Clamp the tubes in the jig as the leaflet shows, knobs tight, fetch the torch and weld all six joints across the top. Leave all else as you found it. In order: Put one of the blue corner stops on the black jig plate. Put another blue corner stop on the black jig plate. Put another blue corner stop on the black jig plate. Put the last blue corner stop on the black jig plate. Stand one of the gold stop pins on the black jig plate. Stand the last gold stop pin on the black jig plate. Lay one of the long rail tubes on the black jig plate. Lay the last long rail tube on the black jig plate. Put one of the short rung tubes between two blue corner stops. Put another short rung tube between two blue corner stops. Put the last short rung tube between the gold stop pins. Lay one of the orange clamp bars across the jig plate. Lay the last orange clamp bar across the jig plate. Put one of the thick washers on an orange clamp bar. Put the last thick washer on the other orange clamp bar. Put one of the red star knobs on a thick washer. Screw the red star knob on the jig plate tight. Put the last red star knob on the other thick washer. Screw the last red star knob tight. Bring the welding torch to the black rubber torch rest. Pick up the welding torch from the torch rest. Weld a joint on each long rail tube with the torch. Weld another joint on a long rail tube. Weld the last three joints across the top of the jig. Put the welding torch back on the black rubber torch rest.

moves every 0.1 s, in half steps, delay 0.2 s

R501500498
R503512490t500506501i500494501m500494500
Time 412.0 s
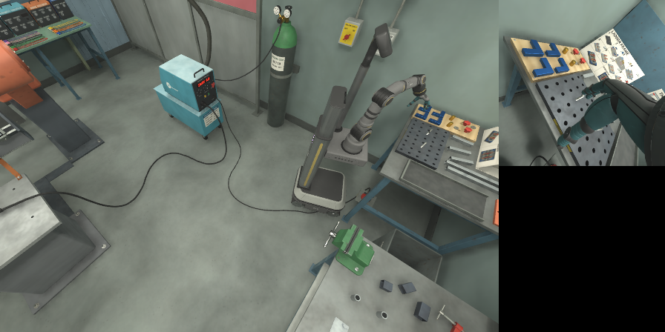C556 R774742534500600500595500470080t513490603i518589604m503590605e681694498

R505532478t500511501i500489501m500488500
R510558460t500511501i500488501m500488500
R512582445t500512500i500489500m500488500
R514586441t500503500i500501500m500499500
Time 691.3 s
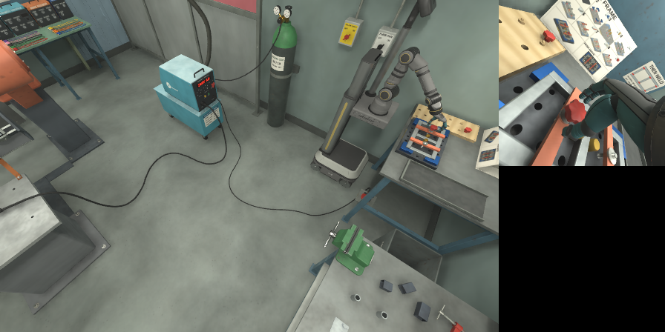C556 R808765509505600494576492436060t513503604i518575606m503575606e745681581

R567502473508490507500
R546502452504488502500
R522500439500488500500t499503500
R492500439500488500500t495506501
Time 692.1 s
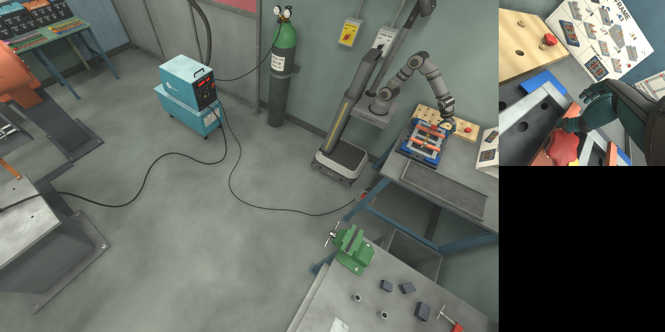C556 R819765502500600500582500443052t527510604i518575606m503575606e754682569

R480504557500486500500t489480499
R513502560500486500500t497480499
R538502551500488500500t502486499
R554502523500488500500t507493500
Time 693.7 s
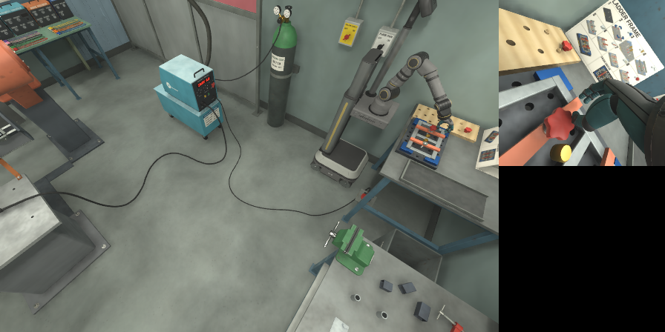C556 R814765504500600499594499465032t505530600i518575606m503575606e752681571

R552506517503488499500t517465500
R544504490501490498500t527479502
R531502469501490498500t531494505
R503506461500490500500t530504506
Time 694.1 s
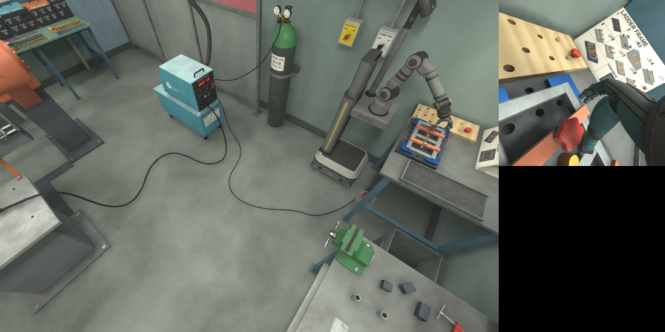C556 R819766508500600499596500473076t486487595i518575606m503575606e753682568

R479508463501490498500t527510506
R463510484501490498500t524515504
R454512509502490496500t518515503
R460514535500490496500t513512501
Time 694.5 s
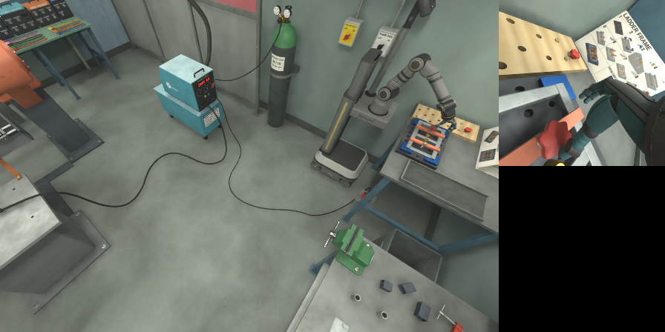C556 R819765503499600499598501479080t513482599i518575606m503575606e755683564

R477516554501490494500t508508501
R504516559501488494500t504506501
R528516554501488494500t501504501
R548504529498488495500t493505502
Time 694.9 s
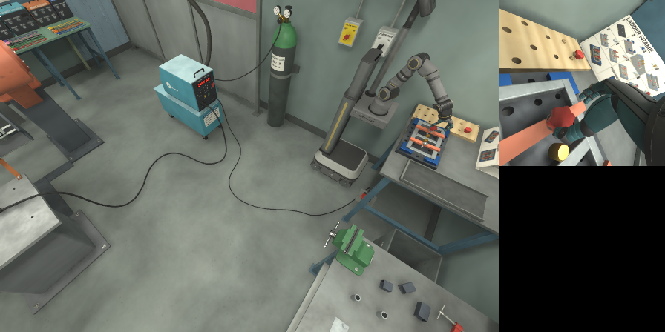C556 R814765506498600500599502483067t525496601i518575606m503575606e753682567

R554500502499490497500t489504502
R546500475499490497500t490503502
R527500455500490500500t492503501
R499500447498488499500t492504501
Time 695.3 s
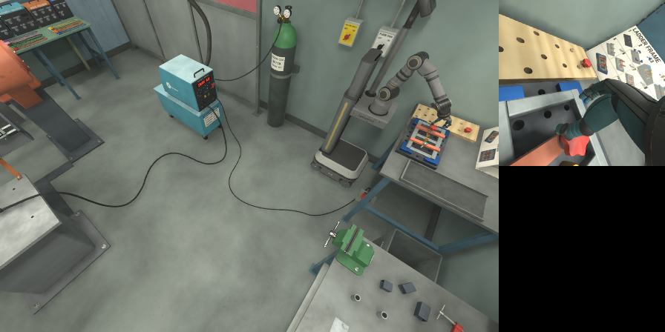C556 R819767512500600500599500489063t522500603i518575606m503575606e753682568

R471502448498488499500
R448502467498488499500t488497500
R432504490500488500500t486490499
R425506516500488500500t489484499
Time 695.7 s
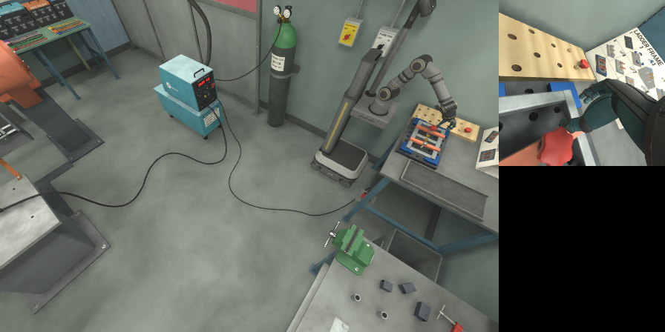C556 R821766506500600499600500495047t520515605i518575606m503575606e756683561

R431504535501490498500t496481499
R450500532t501486499
R473498520t505496500
R489500508502498501500t507502501
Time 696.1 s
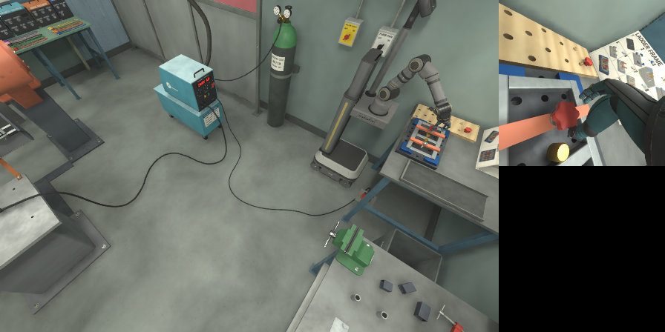C556 R812767507501600499600499501059t505503604i518575606m503575606e753683564

R497500501t506505501
Rt504504501
hold
R504500502t501501500
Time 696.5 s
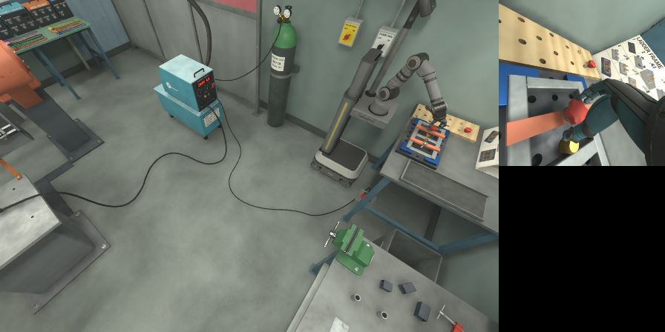C556 R809767509501600500600499502062t511500604i518575606m503575606e752682567

R522498519499500502500
R545498534
R563498535
R568498521
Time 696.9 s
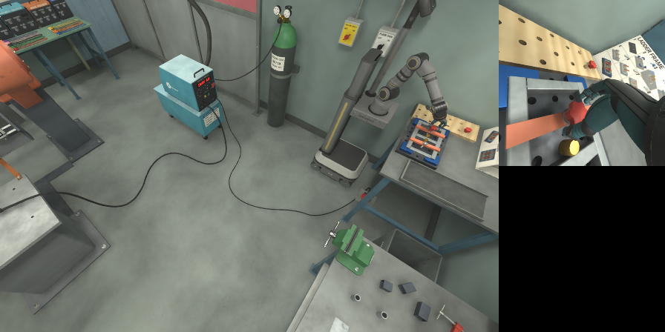C556 R810767511501600500600499503060t512503605i518575606m503575606e752682567

R565500494502500501500
R554500468t497507501
R529500447t494508501
R502500437t491507500
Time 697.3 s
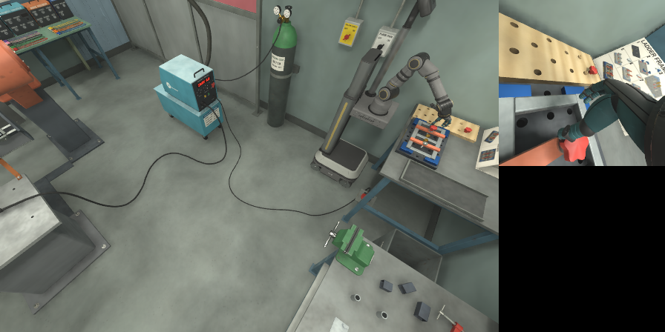C556 R820767514500600500600500502065t519498604i518575606m503575606e754682567

R474502443t490503500
R454504459t487497499
R442504489t489491499
R443504517t493486499
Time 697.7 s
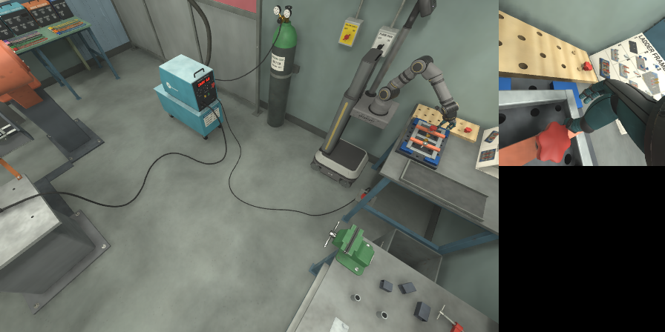C556 R820766506499600500600501502046t513516604i518575606m503575606e756684560

R459502541t499485500
R484502558t503487500
R519500565t506491500
R551500560t509497501
